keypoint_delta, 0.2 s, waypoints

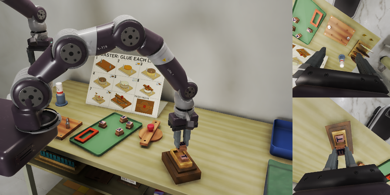R 135 597 832, 0 100 1, -96 1 -29, 25. L -447 418 1152, 0 100 0, -99 0 12, 94. Base. Camera 715, 0 44 90, 100 -1 0

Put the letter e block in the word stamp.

R501506500477499491524499506 L500500500 B500500500
